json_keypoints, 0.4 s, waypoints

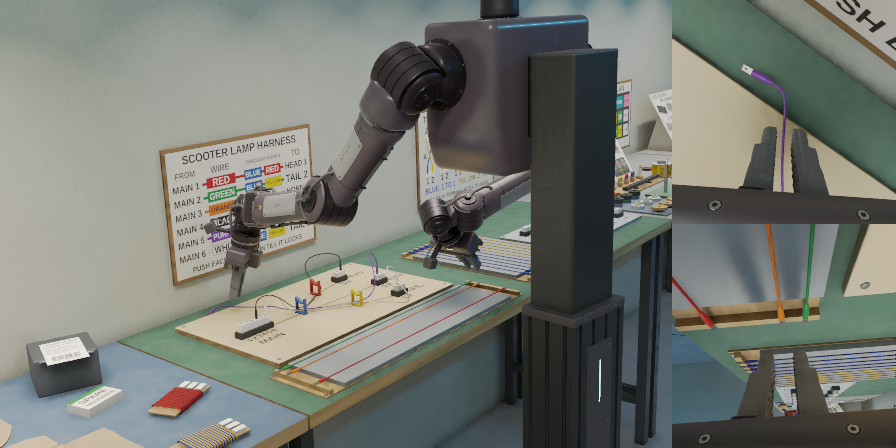R 327 -232 853, 9 -70 -70, 99 13 0, 15. L 652 242 830, 21 16 -97, 61 -79 0, 12. Base. Camera -939 1242 1442, 75 -62 -24, -65 -76 -5
{"right": {"points": [316.6, -147.4, 937.9, 310.1, -234.0, 853.4, 344.7, -229.6, 853.3]}, "left": {"points": [627.1, 222.8, 945.8, 661.4, 229.2, 829.9, 642.0, 254.7, 830.0]}, "base": [0.0, 0.0, 0.000]}

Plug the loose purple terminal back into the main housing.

{"right": {"points": [317.1, -147.5, 937.6, 310.6, -234.1, 853.0, 345.2, -229.6, 853.0]}, "left": {"points": [633.5, 225.8, 922.4, 667.5, 233.1, 806.4, 647.4, 258.0, 806.5]}, "base": [-0.2, 0.0, 0.000]}
